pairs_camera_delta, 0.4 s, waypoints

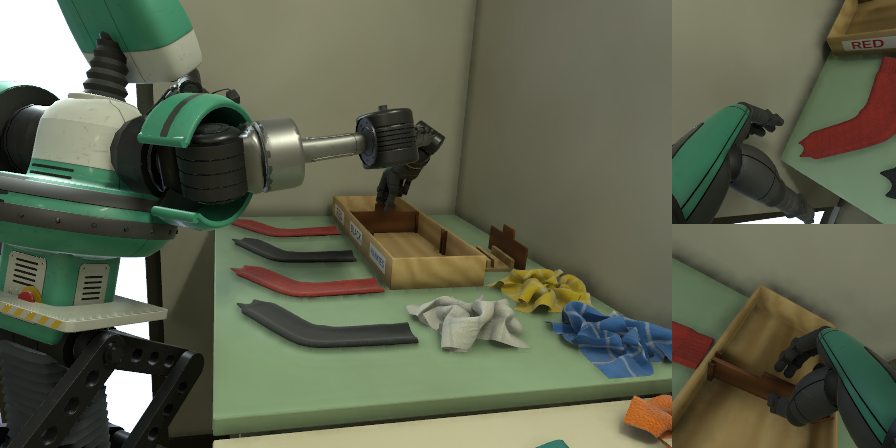R 122 -45 1343, -24 93 26, -17 -30 94, 26, tips 15 26 124, 23 67 125, 6 68 125, -10 41 64, -22 40 57. L -267 -139 1302, -4 96 26, -43 22 -88, 96, tips 15 12 123, 21 -106 124, 4 -106 125, -13 -107 122, -28 -104 102. Base. Camera 377, 4 -96 -26

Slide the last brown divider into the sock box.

R: position x=+10 y=-38 z=-17 rotation rx=-2.0 ry=+8.0 rz=-5.5 grip=+1 thumb thumb_x=+0 thumb_y=+0 thumb_z=+0 index index_x=+1 index_y=+0 index_z=+0 middle middle_x=+0 middle_y=+0 middle_z=+0 ring ring_x=+0 ring_y=+0 ring_z=+2 little little_x=+0 little_y=+0 little_z=+1 | L: position x=+0 y=+0 z=+0 | base forward=+0 left=+0 turn_left=+0.0
